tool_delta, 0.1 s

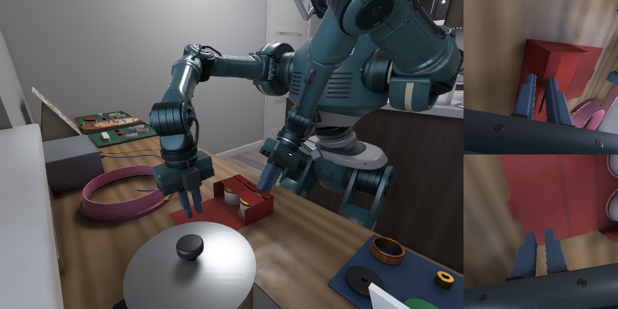R -93 300 422, 9 99 6, 83 -11 55, 13. L 78 310 530, -49 81 -33, -68 -59 -44, 15. Base. Camera 1147, -1 38 93, 100 3 0

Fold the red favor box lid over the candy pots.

R500473517511500500500 L500498502501500500499 B500500500
